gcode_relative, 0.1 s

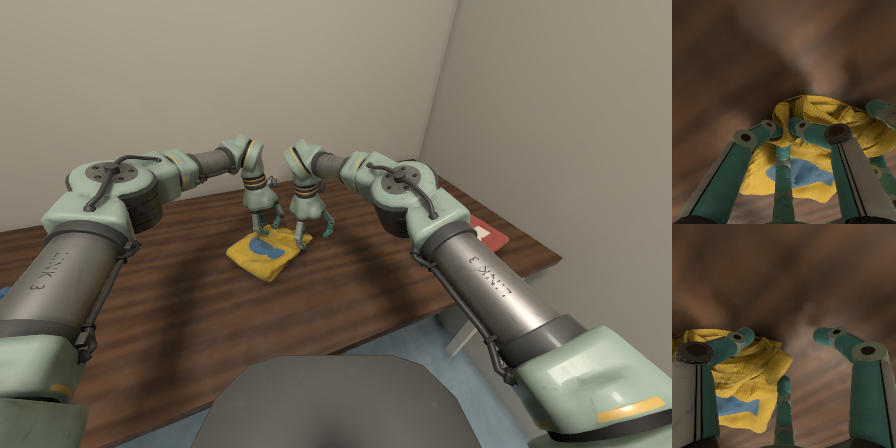R 603 78 831, 0 0 -100, -79 -62 0, 76, tips 0 -46 147, 40 23 146, -40 23 146. L 637 211 826, -6 -6 -100, 28 -96 4, 7, tips 0 13 145, 3 -4 147, -14 -9 142. Base. Head 0 40. Camera 112 2 1292, 76 0 -65, 0 -100 0

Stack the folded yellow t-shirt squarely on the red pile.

T1 G91 G1 X-0.3 Y-0.1 Z-3.2 A0.0 B0.0 C0.0 S76.2
T2 G91 G1 X0.0 Y0.0 Z0.0 A0.0 B0.0 C0.0 S29.9
